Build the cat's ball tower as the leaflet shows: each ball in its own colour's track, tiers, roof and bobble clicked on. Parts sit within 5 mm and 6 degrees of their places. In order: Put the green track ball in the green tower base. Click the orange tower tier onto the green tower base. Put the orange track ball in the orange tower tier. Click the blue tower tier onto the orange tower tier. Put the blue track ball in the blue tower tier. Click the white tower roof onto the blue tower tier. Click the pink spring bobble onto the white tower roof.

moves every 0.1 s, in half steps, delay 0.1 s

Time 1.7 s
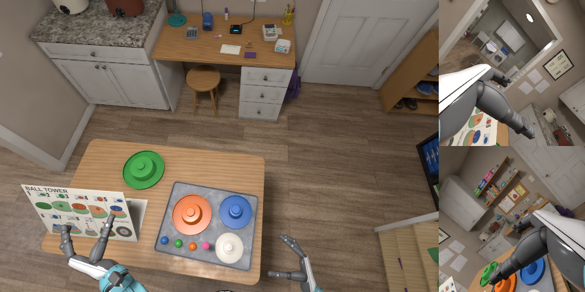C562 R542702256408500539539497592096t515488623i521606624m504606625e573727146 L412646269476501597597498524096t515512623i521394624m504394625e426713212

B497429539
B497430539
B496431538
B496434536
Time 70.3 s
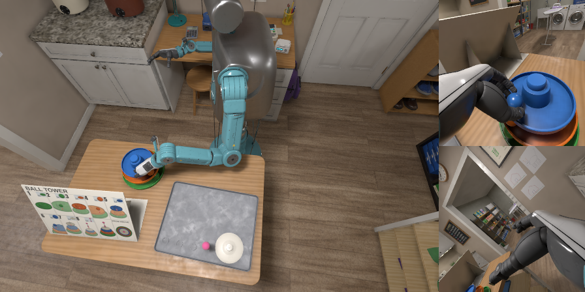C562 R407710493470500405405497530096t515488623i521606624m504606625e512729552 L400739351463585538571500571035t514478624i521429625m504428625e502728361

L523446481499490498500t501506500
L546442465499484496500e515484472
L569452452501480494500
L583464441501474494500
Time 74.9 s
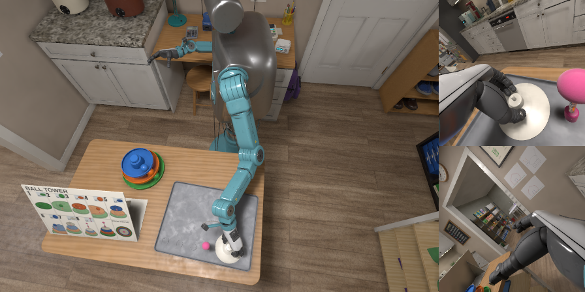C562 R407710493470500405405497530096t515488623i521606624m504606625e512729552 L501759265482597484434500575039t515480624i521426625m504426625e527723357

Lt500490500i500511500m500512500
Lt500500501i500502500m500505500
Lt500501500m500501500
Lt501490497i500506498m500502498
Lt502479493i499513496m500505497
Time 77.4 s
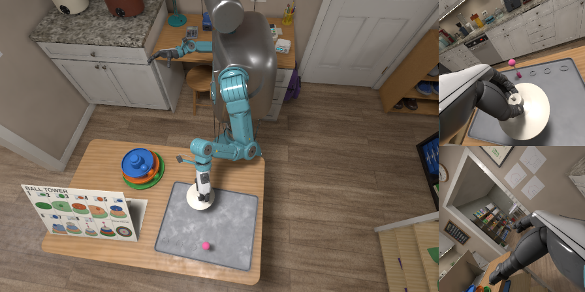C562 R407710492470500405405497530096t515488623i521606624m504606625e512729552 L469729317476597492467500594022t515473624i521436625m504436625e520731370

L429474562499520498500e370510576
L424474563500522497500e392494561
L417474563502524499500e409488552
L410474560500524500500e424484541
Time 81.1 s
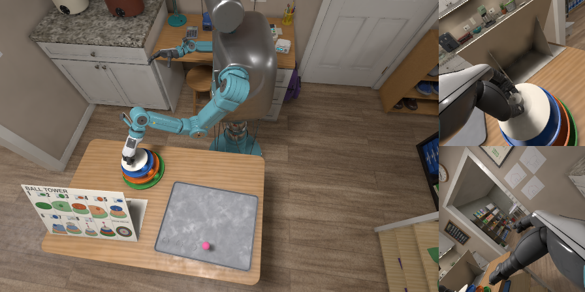C562 R408710493470500405405497530096t515488623i521606624m504606625e512729552 L389727359476597504525502597021t516473624i522436625m504437624e464724395

L500540500
L496502498502500499500
L499502498502500496500
hold
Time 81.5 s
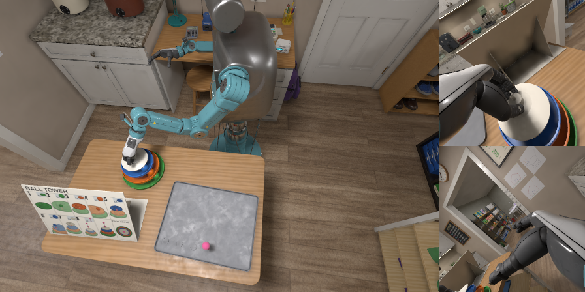C562 R408710493470500405405497530096t515488623i521606624m504606625e512729552 L389727359476597504525502597022t516473624i522436625m504437624e464724395

hold
hold
hold
L500504500502500499500t502479494i499513496m501506498
Lt501492498i499505498m500502499
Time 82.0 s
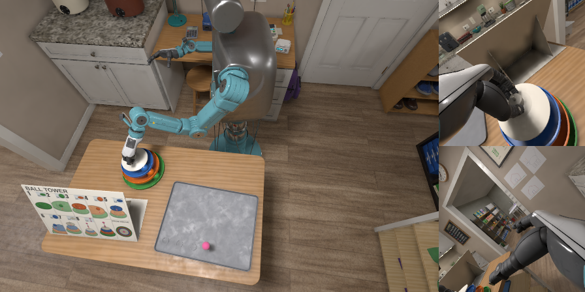C562 R407710493470500405405497530096t515488623i521606624m504606625e512729552 L389727359477597505525501597022t516473624i522437625m504437624e464724395

L500502500t500501500i500499500m500499500
L501496502t500501500i500499500
L503480500t500502500i500499500m500498500
L505462497500498500500t500502500i500499500m500498500
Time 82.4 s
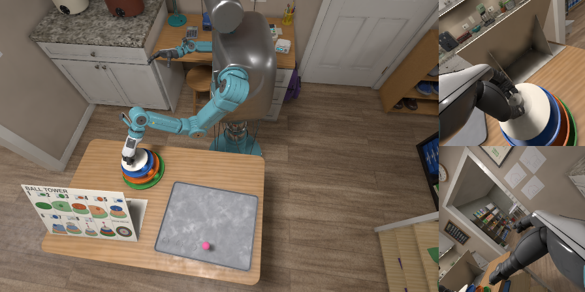C562 R407710493470500405405497530096t515488623i521606624m504606625e512729552 L389726359477597505525500597026t516475624i522434625m504435625e463724395

L518450485500496503500t500505500i500495500m500495500
L534450469498492504500t500507500i500490500m500490500
L554464448497488507500
L568480430499486508500m500494501
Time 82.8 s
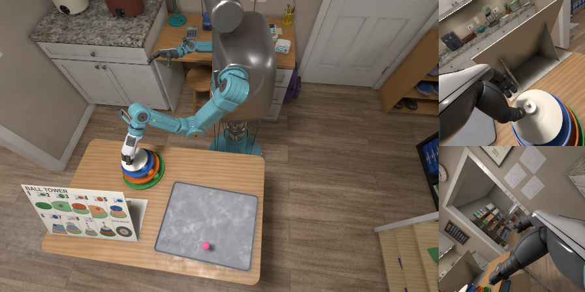C562 R407710493470500405405497530096t515488623i521606624m504606625e512729552 L394716355475597504521502598039t516481624i522427625m504428625e461722393

L580494422498482511500i499498500
L581504424496480512500
L582510425495478513500
L583514427495478513500e558528481
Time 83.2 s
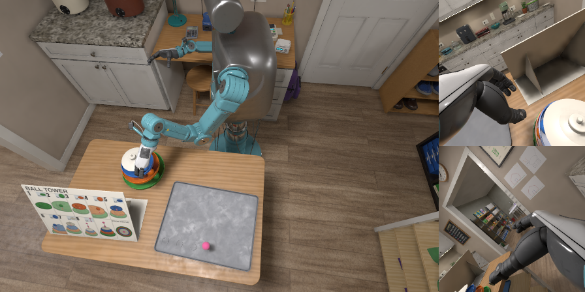C562 R407710493470500405405497530096t515488623i521606624m504606625e512729552 L410716338466594498507505600044t515483624i521424625m504424626e468726388

L583518427496476515500e561526486
L584522429496474515500
L586524435496474515500
L588526438494474516500e581522487
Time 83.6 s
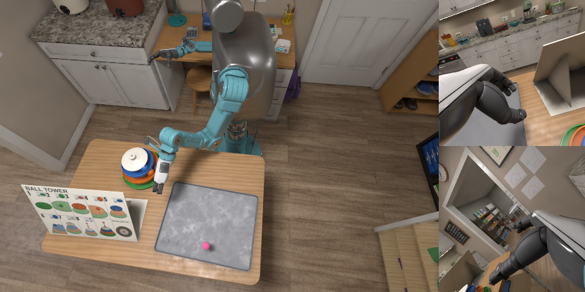C562 R407710493470500405405497530096t515488623i521606624m504606625e512729552 L425719324458590490491507599044t515483624i521424625m504424626e480732385

L588528438494472516500e607520469
L591530438494472516500e619512468
L591530441495474518500e620502477
L591532446496474515500e619494482
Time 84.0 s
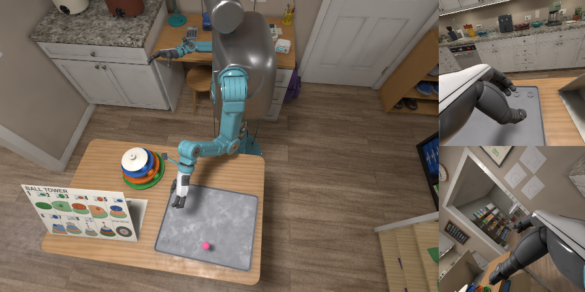C562 R407710493470500405405497530096t515488623i521606624m504606625e512729552 L446725308449583477469508595044t516483624i521424625m504424626e501736380

L590534447496474515500e617484489
L590536447496476515500e611476495
L591538448496476515500e602472502
L590540451496478515500e575480516
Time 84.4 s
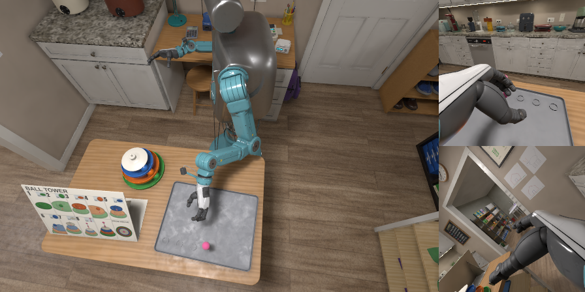C562 R407710493470500405405497530096t515488623i521606624m504606625e512729552 L465732296445576465452505587044t516483624i521424625m504424626e525733377

L588544451495480513500e544492528
L584548449496480512500e524498527
L575552447497482510500
L559556449499486508500
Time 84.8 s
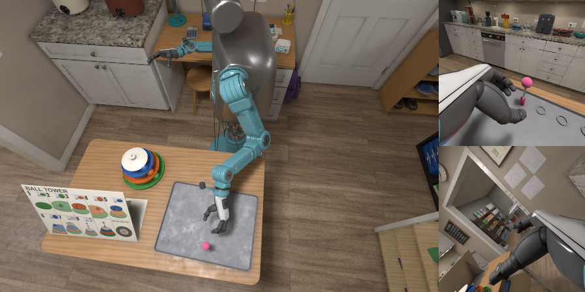C562 R407710493470500405405497530096t515488623i521606624m504606625e512729552 L483741284444570455439502579044t516483624i521424625m504424626e537730381

L532548458497490507500
L508536470498492504500
L497520485
hold
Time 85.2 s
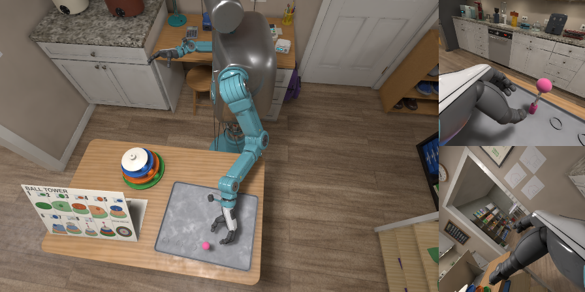C562 R407710493470500405405497530096t515488623i521606624m504606625e512729552 L489750276444567451434500575044t516483624i521424625m504424626e535730381

hold
hold
L491506491t500499500i500501500m500501500
L481516484t500493499i500504499m500503499
L474528477t500498500i500502500m500503500
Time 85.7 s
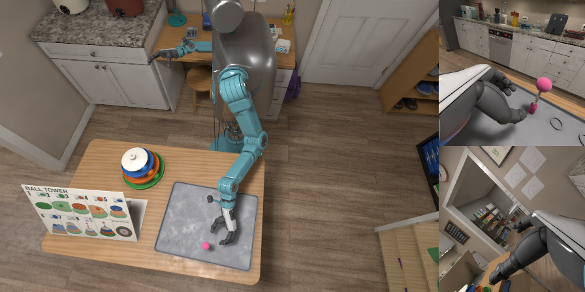C562 R407710493470500405405497530096t515488623i521606624m504606625e512729552 L488751275444567451433500575044t516483624i521424625m504424626e534731380

L470534472t500496500i500502500m500502500
L469536470t500488498i500508499m500505499
L472534474t500499500i500501500m500501500e472500478
L476528480t500491499i500506499m500504499
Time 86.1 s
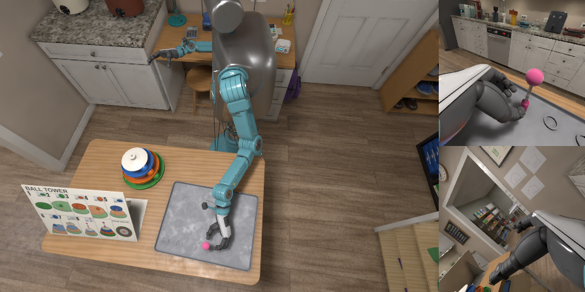C562 R407710493470500405405497530096t515488623i521606624m504606625e512729552 L482758270444567451434500575033t516476624i521429625m504428625e527732376

L482522485t499506502i500497501m500499501
L491512491t500505501
hold
L500500500
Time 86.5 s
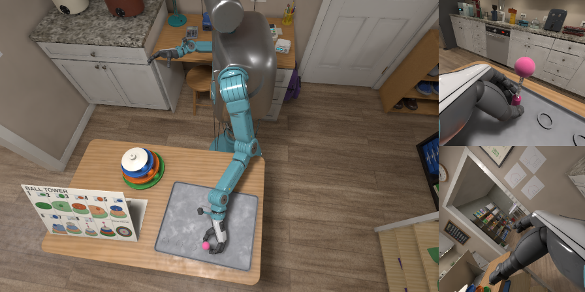C562 R407710493470500405405497530096t515488623i521606624m504606625e512729552 L478763266444567451434500575032t515476624i521429625m504429625e522732373

Lt500501500
Lt500497500i500503500m500504500
Lt500495500i500505500m500506500
Lt500495500i500505500m500506500
Lt500495500i500506500m500506500
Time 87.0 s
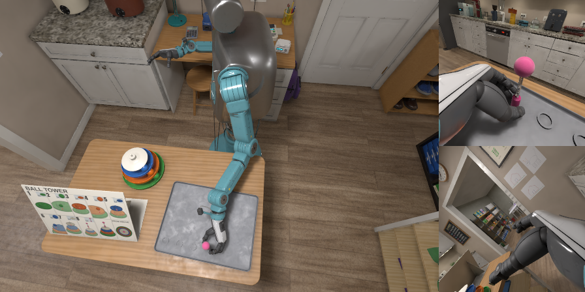C562 R407710493470500405405497530096t515488623i521606624m504606625e512729552 L478763266445567451433500575030t515476624i521431626m504432626e522732373

Lt500496500i500506500m500506500
Lt500496500i500506500m500506500
Lt500496500i500506500m500506500
Lt500496500i500506500m500506500
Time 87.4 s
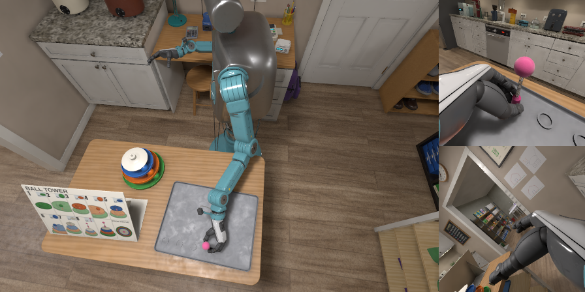C562 R407710493470500405405497530096t515488623i521606624m504606625e512729552 L478763266445567451433500575017t516470624i521438626m504439626e522732373

Lt499500500m500501499
Lt500492498i500505498m501503498
Lt501484495i500509496m501505497
Lt502478492i499513494m501508496
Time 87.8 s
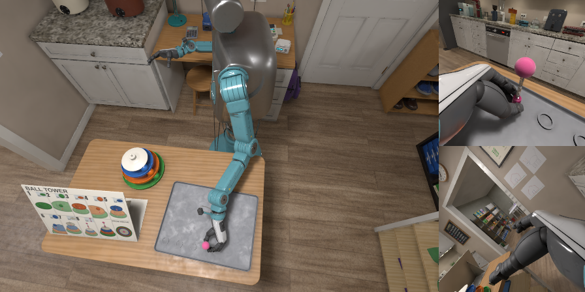C562 R407710493470500405405497530096t515488623i521606624m504606625e512729552 L478762266445567451433500575013t515470625i521442626m504442626e522732373

L500496500
L500480500t502479493i499513495m500508497
L498460501
L489448512500502500500
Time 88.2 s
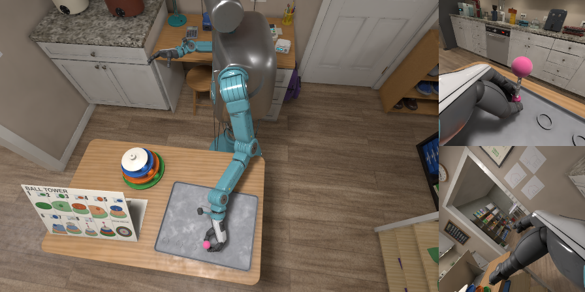C562 R407710493470500405405497530096t515488623i521606624m504606625e512729552 L478761266445567451433500575011t516468624i521442625m504442625e523732373

L476444524500506500500
L457442543500510500500e507502507
L443442557500512500500e501504512
L435444568502514499500e494506512
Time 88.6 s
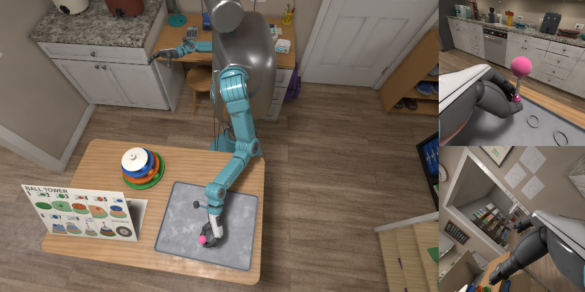C562 R407710493470500405405497530096t515488623i521606624m504606625e512729552 L473749271443567453436500577011t516468624i521442625m504443626e524732374

L432446570502514499500e488506511
L429450569502516499500e486506508
L427452571500518497500e481504504
L429454572500520497500e480504502
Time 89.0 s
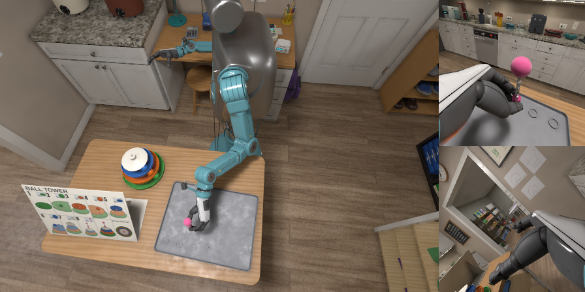C562 R407710493470500405405497530096t515488623i521606624m504606625e512729552 L459738287439568459444500583011t516468624i521442625m504443626e522733376

L429456572500520500500e474504498
L427458571500522500500e471504493
L427460571502522499500e464502491
L427460573502522499500e459500490
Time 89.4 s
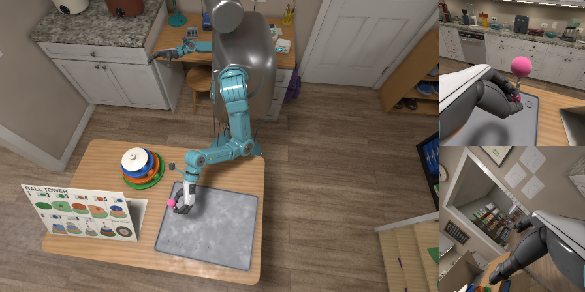C562 R407710493470500405405497530096t515488623i521606624m504606625e512729552 L444728303434568468457501590011t516468624i521442625m504443626e517734376

L427462573502522499500e454500491
L427464573502522499500e449498490
L425464575502520499500e443496491
L425466575502520499500
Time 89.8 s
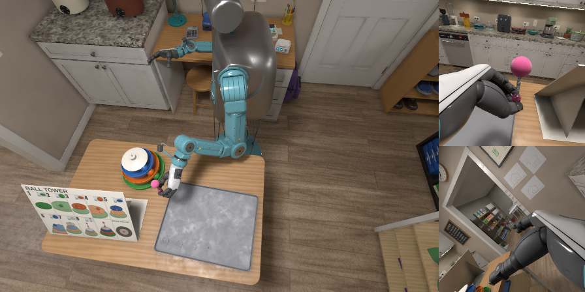C562 R407710493470500405405497530096t515488623i521606624m504606625e512729552 L429720319431569479471501596011t516468624i521442625m504443626e507734375

L425468575502520499500
L425472575502520499500
L424476576502518499500
L422480577502518499500e435488512
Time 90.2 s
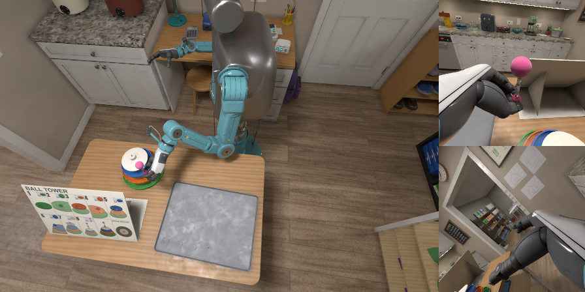C562 R407710493470500405405497530096t515488623i521606624m504606625e512729552 L413714336430570489485500599011t516468624i521442625m504443626e493733375

L422486577500516500500e440486515
L427498573500514500500e450490523
L435510568500512500500e465490517
L455524547500508500500e489496505
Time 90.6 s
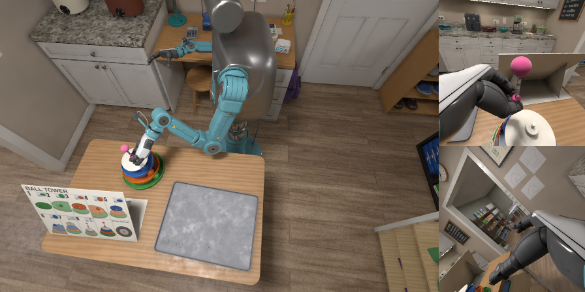C562 R407710493470500405405497530096t515488623i521606624m504606625e512729552 L397711352430571497496500600011t516468624i521442625m504443626e480730379

L477530523500504500500e507500493
L493522507e512502489
L498508501
hold
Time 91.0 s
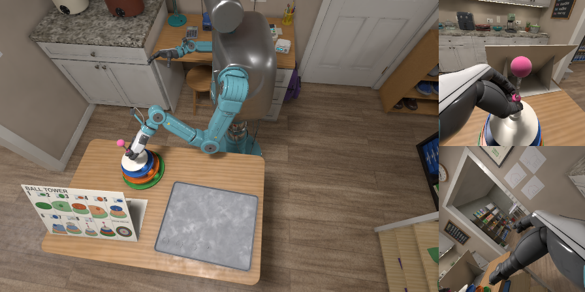C562 R407710493470500405405497530096t515488623i521606624m504606625e512729552 L391716359430571500500501600011t516468624i521442625m504443626e480730379

L500500500500502500500
hold
hold
hold
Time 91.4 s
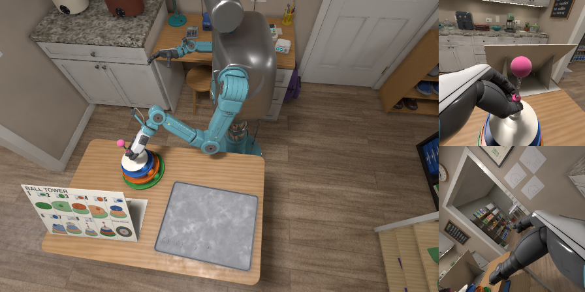C562 R407710493470500405405497530096t515488623i521606624m504606625e512729552 L390716359430571500501500600011t516468624i521442625m504443626e480730378

L499504498
L499508498
L499512498
L500512500
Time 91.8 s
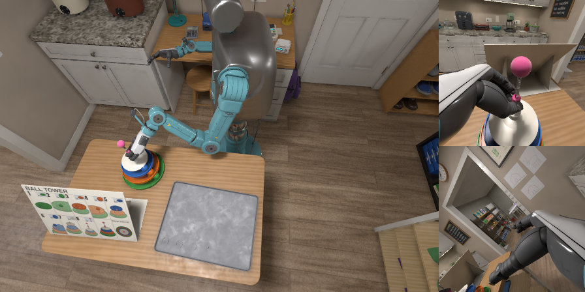C562 R407710493470500405405497530096t515488623i521606624m504606625e512729552 L390717359430571500501500600011t516468624i521442625m504443626e480730378

L500512500
L500512500
L500512500
L500512500
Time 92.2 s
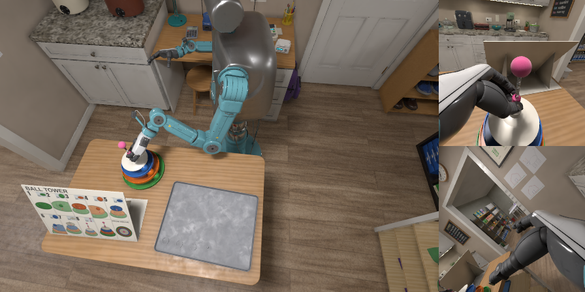C562 R407710493470500405405497530096t515488623i521606624m504606625e512729552 L390720359430571500501500600011t516468624i521442625m504443626e482731379

L500512500
L500512500
L500514500
L500518500500500497500
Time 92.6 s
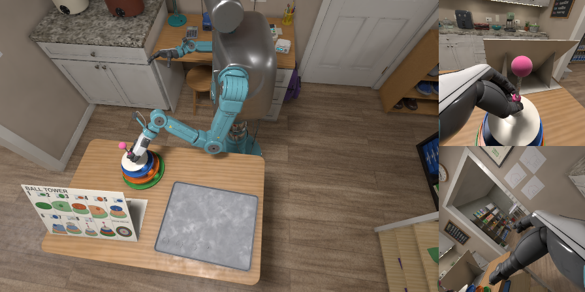C562 R407710493470500405405497530096t515488623i521606624m504606625e512729552 L390721359429571500501501600011t517468624i521442625m504443625e483731379

L500522500
L500526500
L500528500
L497532500
